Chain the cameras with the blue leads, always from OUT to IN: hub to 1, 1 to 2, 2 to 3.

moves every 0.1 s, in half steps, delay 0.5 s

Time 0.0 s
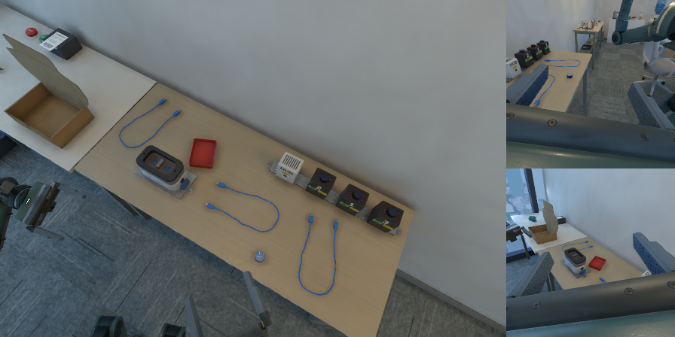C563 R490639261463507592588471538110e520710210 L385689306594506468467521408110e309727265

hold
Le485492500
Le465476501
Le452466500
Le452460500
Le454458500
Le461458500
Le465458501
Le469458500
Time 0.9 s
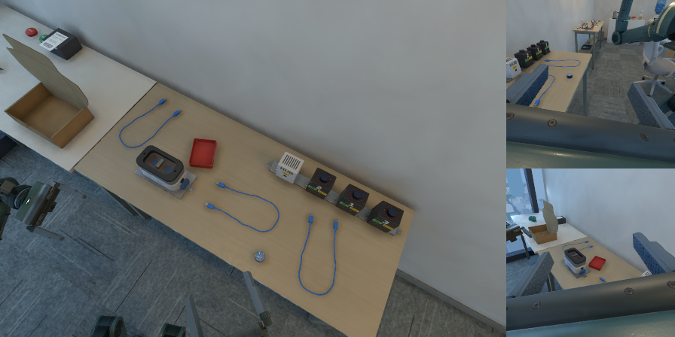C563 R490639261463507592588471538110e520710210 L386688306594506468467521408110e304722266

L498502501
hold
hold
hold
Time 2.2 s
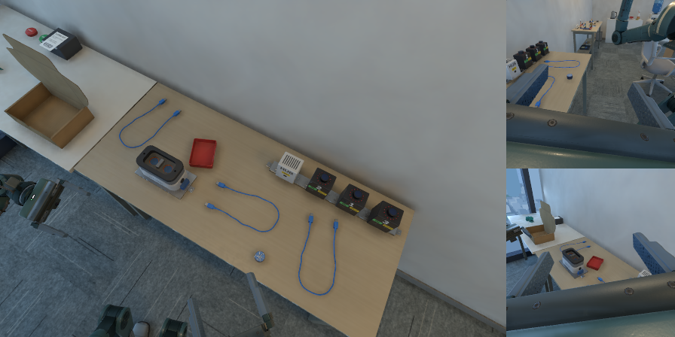C563 R492639262465507594589471535110e520710210 L389688309593506465464521409110e295710270

B568494431
B569494430
B568493430
B565493432
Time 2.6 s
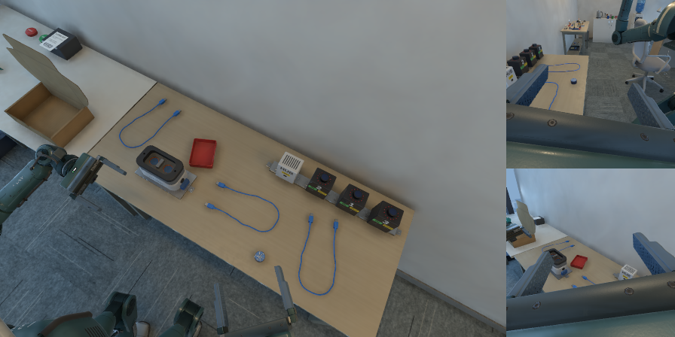C563 R506639267479507598593471522110e526710211 L411689328587506452452521415110e310711300

B561494436
B556496442
B549497449
B541497458
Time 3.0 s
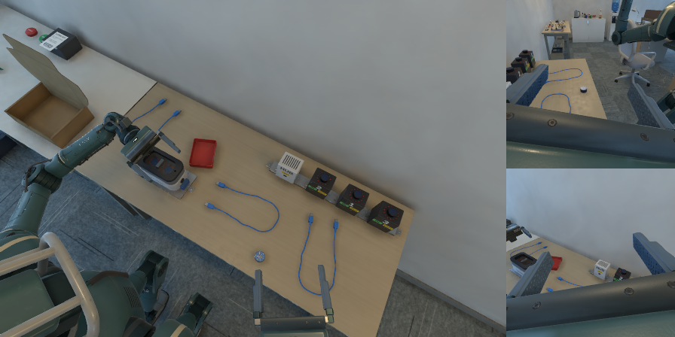C563 R527639270499507600596471503110e534710211 L446689349576506435435521427110e341711341

B531498468
B521499479
L498498499 B510500490
hold
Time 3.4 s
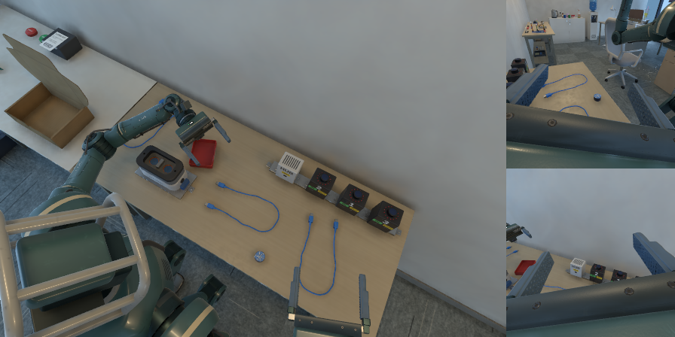C563 R547639268519507598594471483110e544710208 L485689362561506421422520441110e385710379

hold
hold
hold
R505512517492498502460
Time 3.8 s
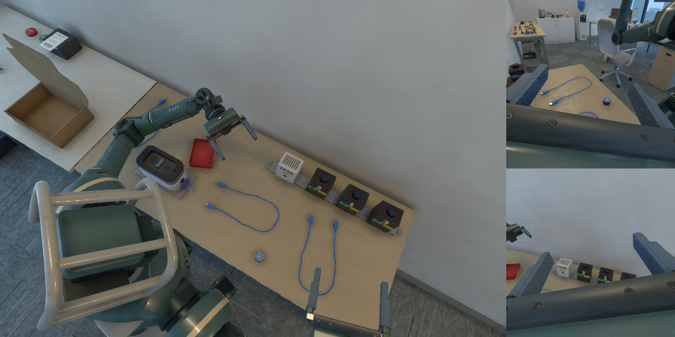C563 R555639266526507596593471477110e547710207 L499689365555506417418520447110e400710389

R509524535485494504460
R514534552479490506460
R516542562473490507460
R519548572469488508460
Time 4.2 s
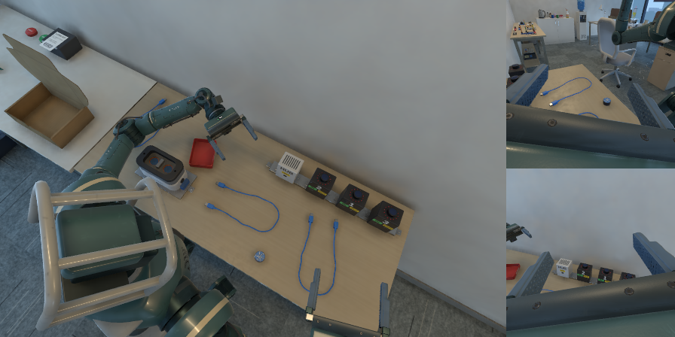C563 R554639266526507596593471477110e547710207 L498688364556506417418521447110e400710388

R518550576467486509460
R517554574469488508462e502438477
R520556569470490510500e520460520
R524562568470492510500e531486556
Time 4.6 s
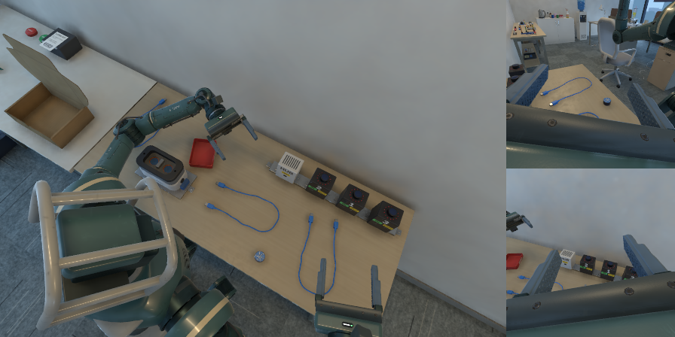C563 R556645274521520596595472485081e547708205 L498688364556506417418521447110e400710389

R525572572470494510500e531500572
R525582566471496510500e524510566
R526588559474500511500
R528594551478504510500
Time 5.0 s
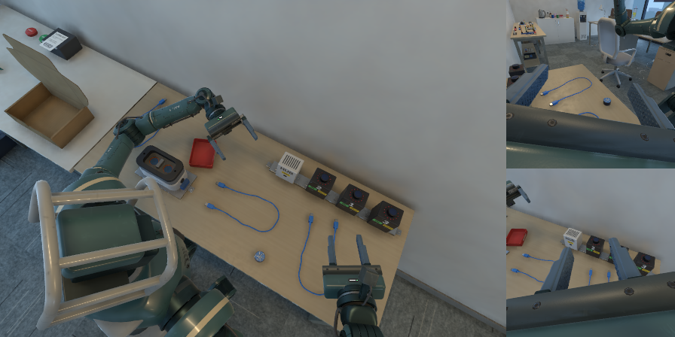C563 R561658292510546588597477501041e548695201 L498688364556506417418521447110e400711389

R526598543482508509500
R525602533486510510500
R527604524490514509500
R527606516493518506500
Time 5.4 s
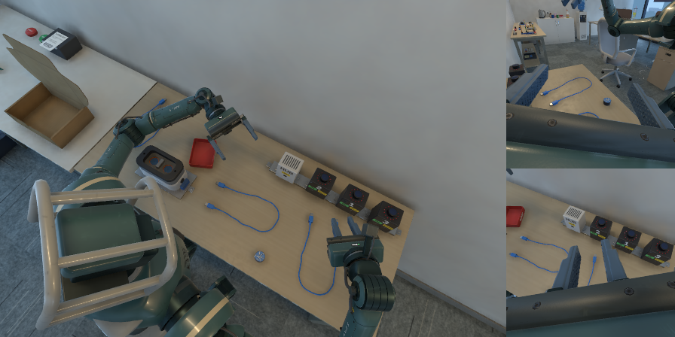C563 R565673304503562578598485508030e553696213 L498689364556506417418521447110e400710388

R525606510495520505500
R524606506497522505500
R523606502500522506500
R521600501499522504500
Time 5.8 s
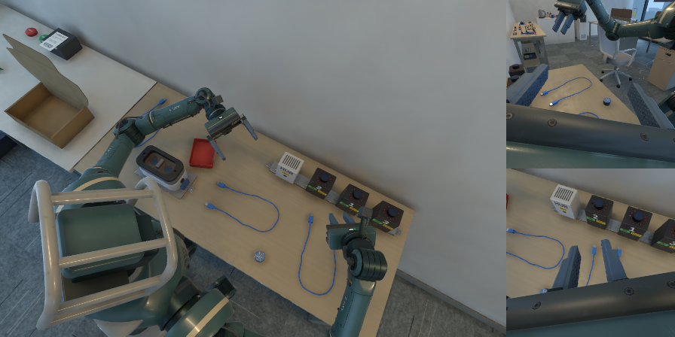C563 R571695312502572570600493504030e553701218 L498688365556506417418521447110e400710389

R519588501499520504500
R515570502501516502500
R513554501501512502500
R508532498
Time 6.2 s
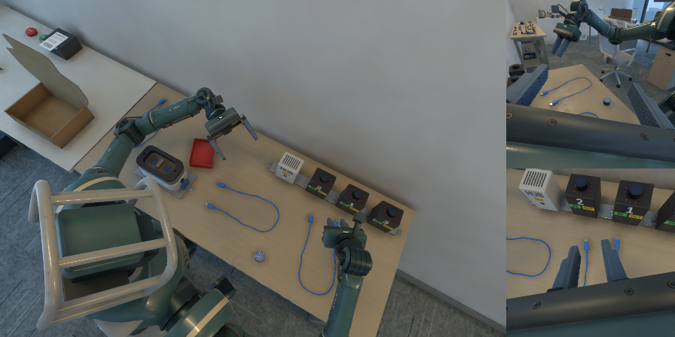C563 R577721314510574566599498488030e549709213 L498689365556506417418521447110e400710389

hold
R500500500
hold
hold
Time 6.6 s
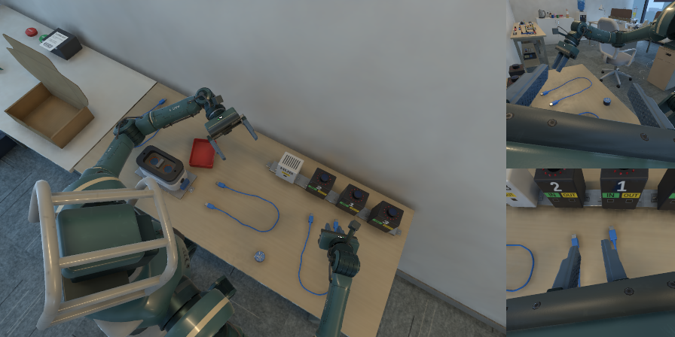C563 R580735314516575565597499477030e547713211 L498689365556506417418521447110e400710389

hold
R491514506
R479530514
R468548519
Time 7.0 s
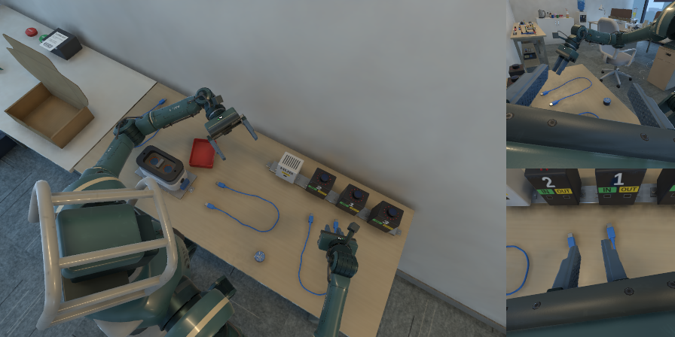C563 R580738314517575564597500475030e546714211 L498689365556506417418521447110e400710389

R462556522
R462558522
R464554522
R472544518
R476532512
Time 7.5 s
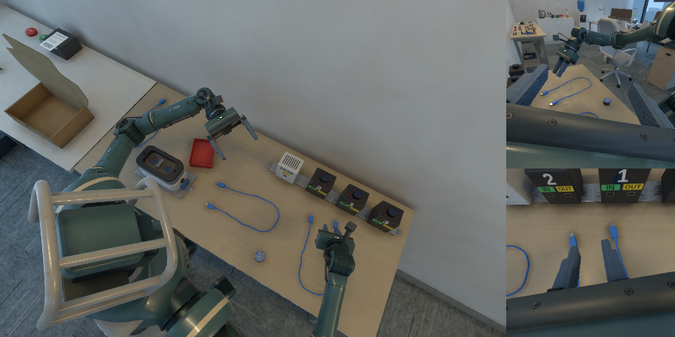C563 R578741316517575564597500475030e546716211 L498689364556506417418521447110e400710389

R489516507
R497506503
hold
hold
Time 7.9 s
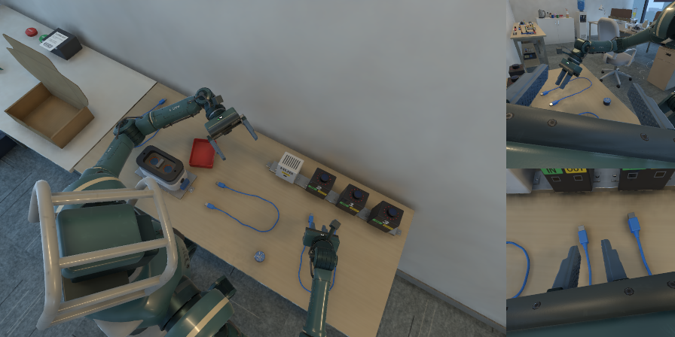C563 R569754321516575564597500475030e543723213 L498688364556506417418521447110e400710389

R503508510
R505518519
R508528529
R507534535
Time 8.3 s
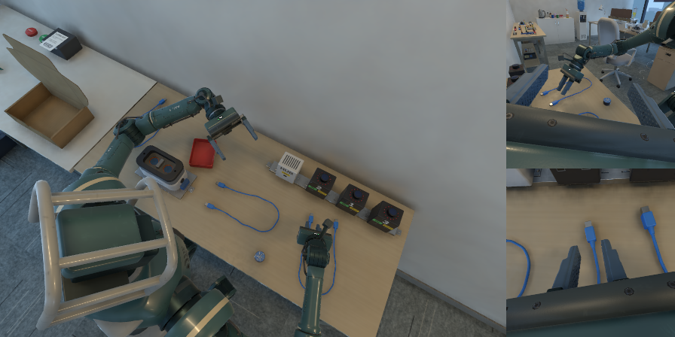C563 R567757322516575564597500475030e542724214 L498688364556506417418521447110e400710389

R507536535
R507536527500498500500
R504528515
R502522508
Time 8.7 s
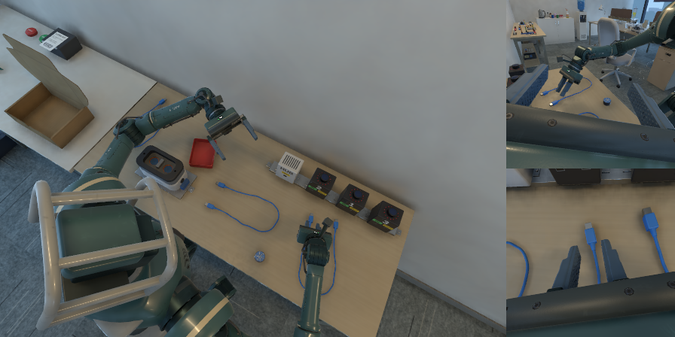C563 R568760325516575564597500476030e542727218 L498689364556506417418521447110e400710389

R501512504
R501512502
R501512502498500501470
hold
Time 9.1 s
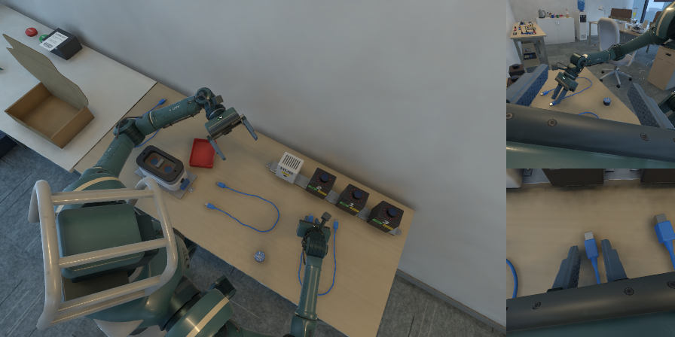C563 R569767331516575564597500476030e540730224 L498689365556506417418521447110e400710389

hold
R502512501498502501500
hold
hold
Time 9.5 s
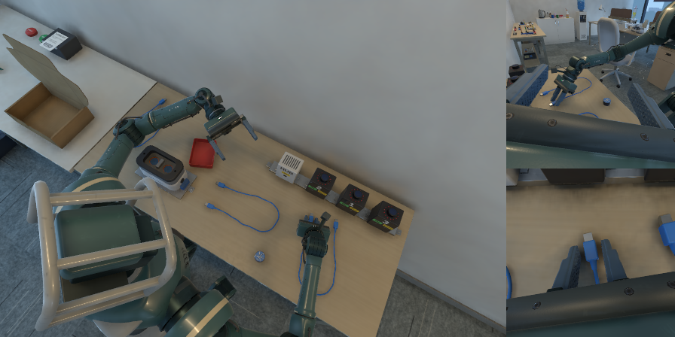C563 R569768331516574565597500477030e540731224 L498688364556506417418521447110e400710389

hold
hold
R501490496
R498466494499502498500
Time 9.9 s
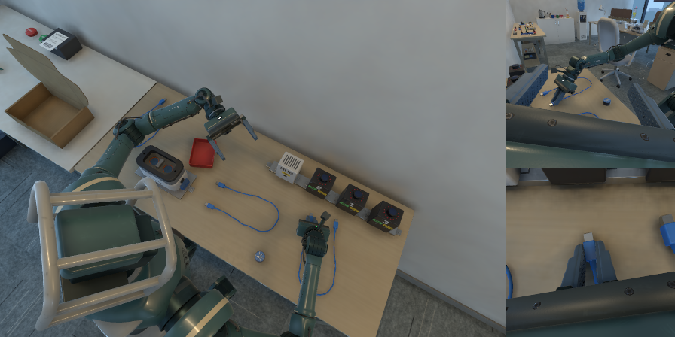C563 R569768332516575565597500476015e540731224 L498688364556506417418521447110e400710389

R492438502504506491500
R484430510504510484500
R481438523507516478500
R480446532507520473500
R475450538509520471500
R471450539509520473500e494514549
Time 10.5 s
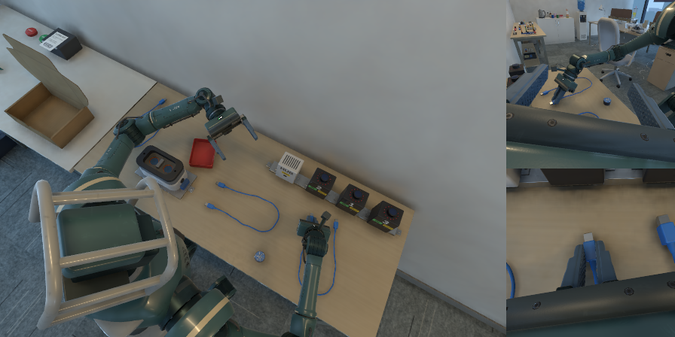C563 R569764331517575564597499475014e541729224 L498689365556506417418521447110e400710389

R470462535507514480500e534460536
R470476528505510488500e567406528
R478486518503508495500e571382527
R477490514501508498500e555386535
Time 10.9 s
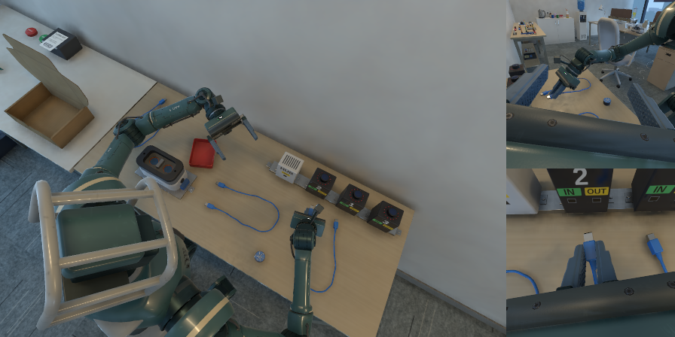C563 R565751337537567565592484464014e540733230 L498688364556506417418521447110e400710389

R477492514501506498500e536402542
R472496518500506500500e519430549
R450510523497506513500e504472553
R429524529496504526500e492502556
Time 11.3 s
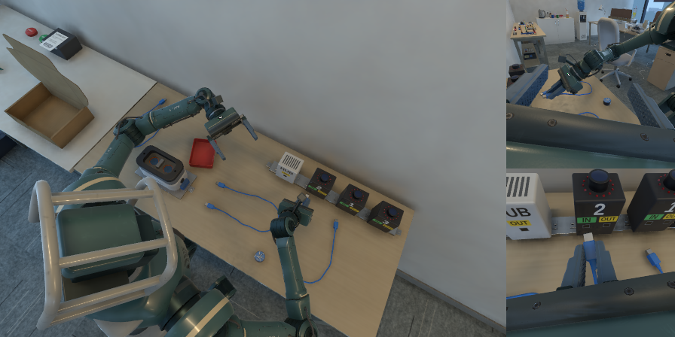C563 R558744344551558564585474454014e550718238 L498689364556506417418521447110e400711389

R423534529494498533500
R430536527495496535500
R448540530494496533500
R466538536494496526500
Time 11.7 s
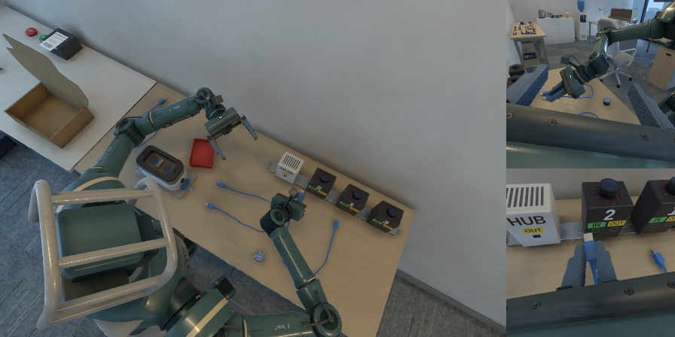C563 R553742347555557561583474450014e555703248 L498688364556506417418521447110e400710389

R487528538498498515500
R505520534500500506500
R507510519
R503502505
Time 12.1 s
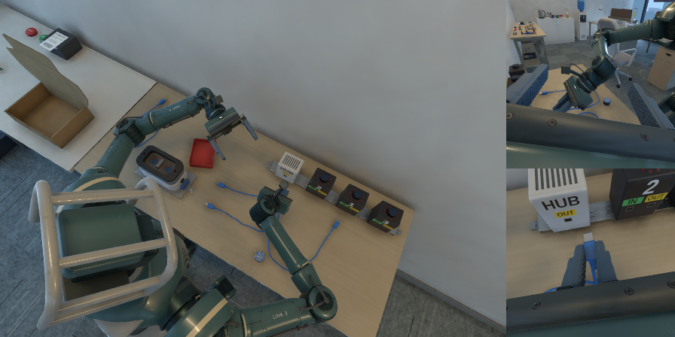C563 R539748352542569559586490450014e553706254 L498688364556506417418521447110e400711389

hold
hold
R505504505
R511508512
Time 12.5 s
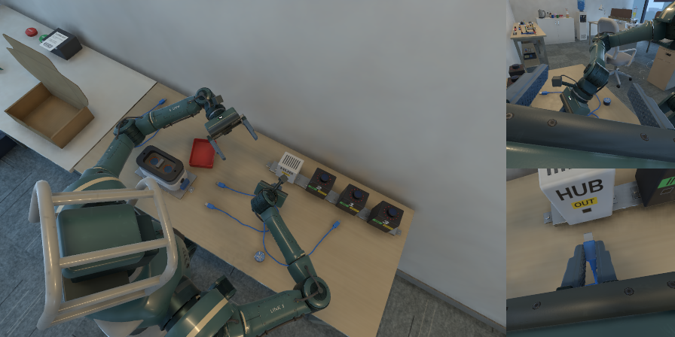C563 R536755360532575558587500451014e550709261 L498688364556506417418521447110e400711389

R515512517
R516510521
R513506519
R513502517
R511502518
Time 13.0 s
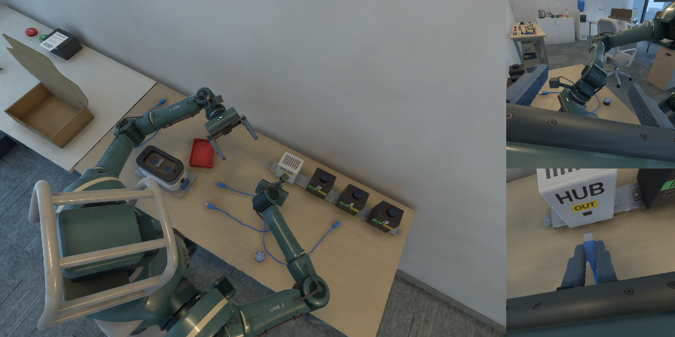C563 R536755361532575558587500451014e550709261 L498688364556506417418521447110e400711389

R508500516
R508500516
R508498514
R506498509
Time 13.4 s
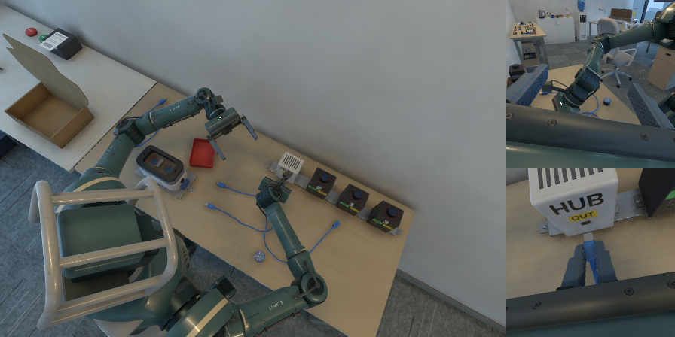C563 R540758365532575558587500451014e548709264 L498689365556506417418521447110e400711389

hold
R503498503502502499500
hold
hold
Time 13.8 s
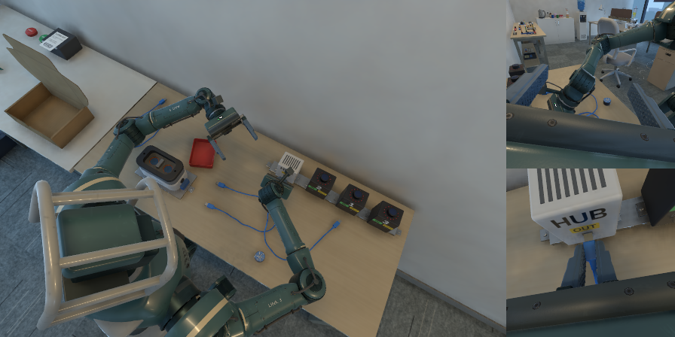C563 R542758368532575558587500451014e548709266 L498688364556506417418521447110e400711389

R509500512
R514500523
R518500528e495488520
R518498528e495488520
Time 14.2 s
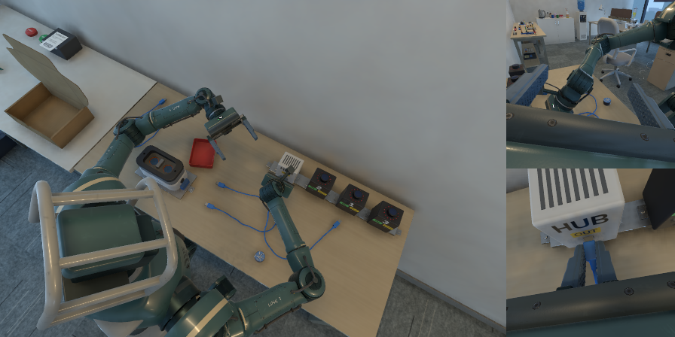C563 R542758369532575558587500451014e547709266 L498688364556506417418521447110e400711389

Re494496516
hold
R510498514
R505498503
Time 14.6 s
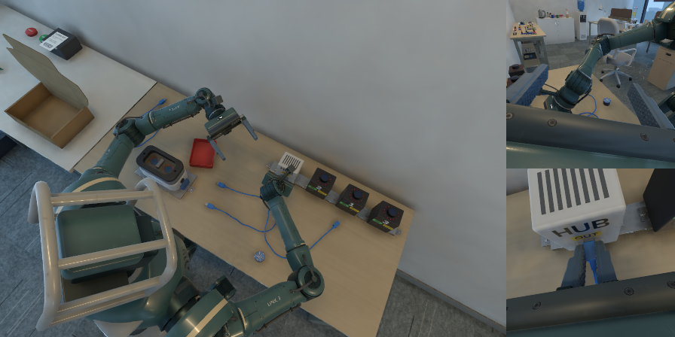C563 R543758370532576557587500451015e547708268 L498688364556506417418521447110e400710389

R501498498
R499498496
hold
hold
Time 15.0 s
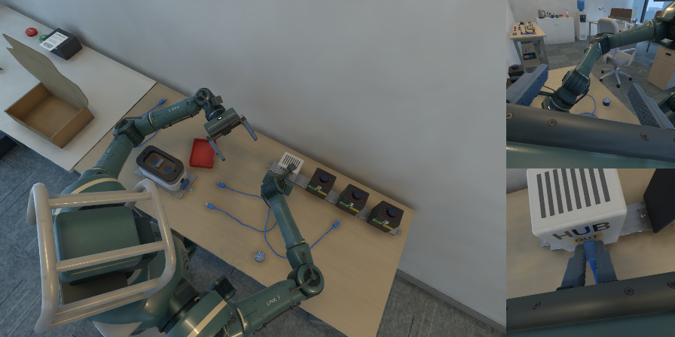C563 R543758370531577556587500451014e547708269 L498688364555507417418521447110e400710388

R500500500
hold
hold
hold
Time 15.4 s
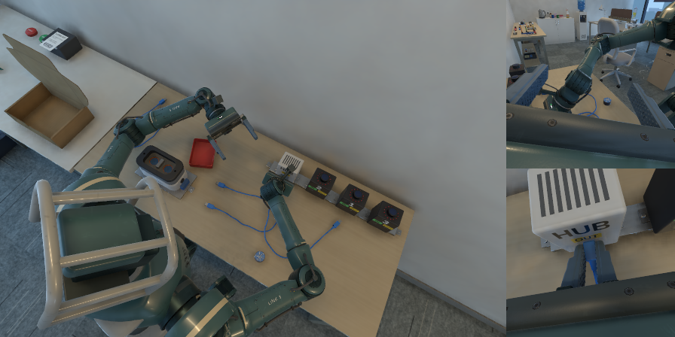C563 R543758370532575558587500451014e547708267 L498689365556506417418521447110e400710389

R499500498500500500510
R499500498500500500508
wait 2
R499498498500500500509
R495486487
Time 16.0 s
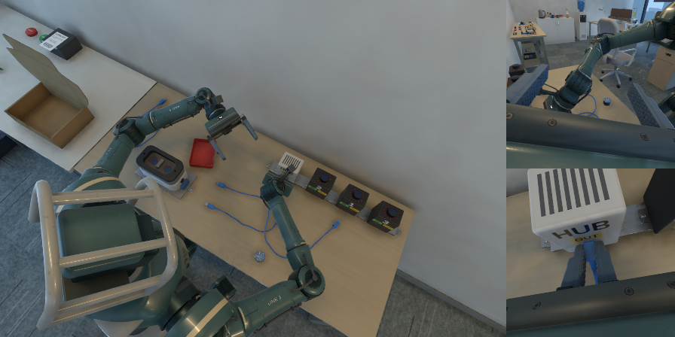C563 R543758370532575558587500451014e547708267 L498689365556506417418521447110e400710389

R489470472
R495464456500504500500
R513466441500506500500
R542482433500510500500
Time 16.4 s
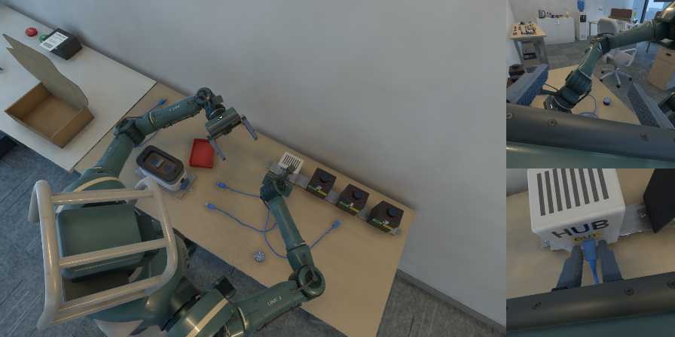C563 R543758370532575558587500451023e547708267 L498689364556506417418521447110e400710389

R566502429499514498500
R577514430500516500500e517492429
R579514432500516500500
R581512429500516500500
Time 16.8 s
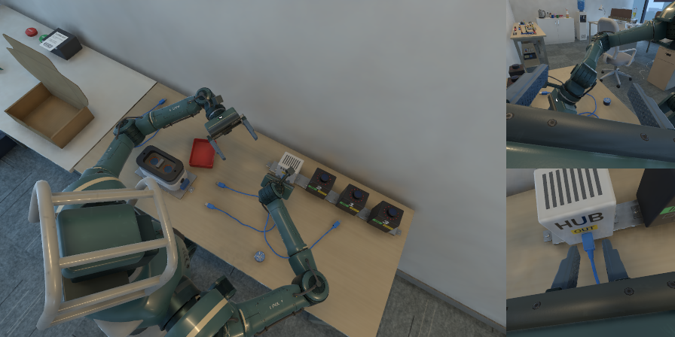C563 R542753365533575558587500450031e550707263 L498688365556506417418521447110e400710389

R579514430500516500500
R579514430500516500500
R579514430501516498500e501486440
R573514433499516498500
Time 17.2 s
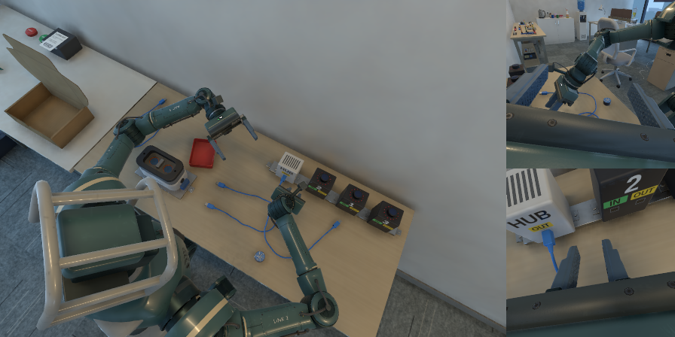C563 R556752348539575554581500441031e555704245 L498689365556506417418521447110e400711389

R563510442500514500500
R550508456500510500500
R539506467500508500500
R522504480
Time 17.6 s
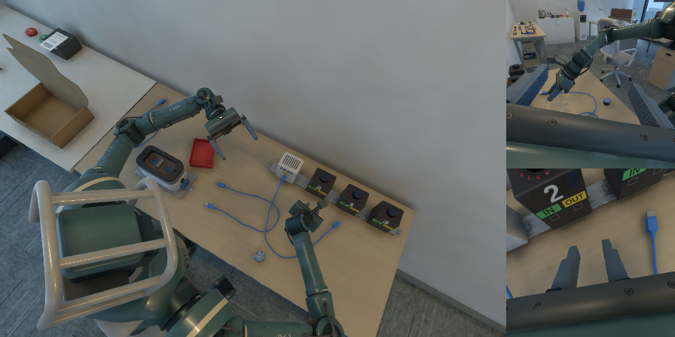C563 R573755333545574549573500432031e555703231 L498689365556506417418521447110e400711389

hold
hold
hold
hold
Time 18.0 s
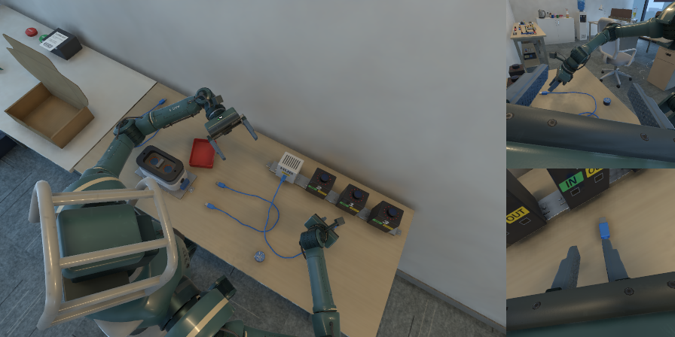C563 R585757322550574545567500426031e555701223 L498688364556506417418521447110e400711389

hold
R501500502
R501500504
hold
R500500500
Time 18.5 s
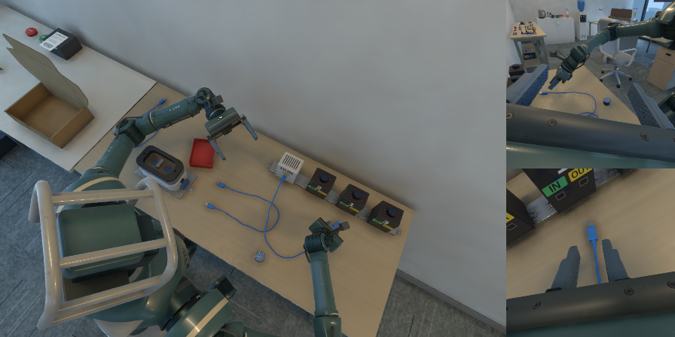C563 R587757320550574544566500425031e554701222 L498688364556506417418521447110e400711389

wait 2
R507508504
R515516510500502500500
R521524517
R526530520
R527534518
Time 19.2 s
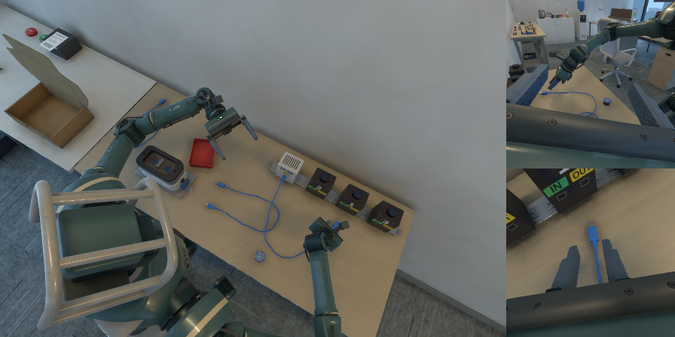C563 R587757320550574544566500425031e555701223 L498688364556506417418521447110e400711389

R523534517502502499500
R513528511
R506522507
R502514501
